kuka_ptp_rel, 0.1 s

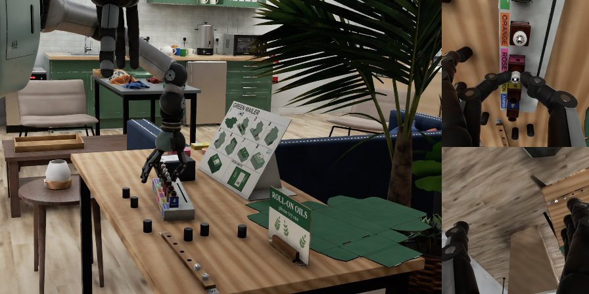R joints 165 55 -134 131 -84 42 62, 365 -303 499, 0 0 -100, 0 100 0, 126, tips 0 -75 145, 23 74 147, 0 74 147, -23 74 147. L joints 77 72 -107 96 -62 -7 -57, 421 465 94, -3 0 -100, 99 16 -3, 9, tips 0 15 144, 23 -77 145, 0 -12 146, -23 -77 145. Torso joints 851. Base. Camera 487 -1164 566, 5 97 -22, 100 -5 3

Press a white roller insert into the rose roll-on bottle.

R: PTP_REL {A1 -0.05, A2 -0.06, A3 0.01, A4 -0.05, A5 0.03, A6 0.00, A7 0.00}
L: PTP_REL {A1 -0.25, A2 -0.16, A3 -0.06, A4 -0.25, A5 0.30, A6 -0.01, A7 -0.09}
L: GRIP(0.0)
L: SET_thumb({thumb_x 0.0, thumb_y -2.2, thumb_z -1.0})
L: SET_middle({middle_x 0.0, middle_y 3.1, middle_z -2.0})
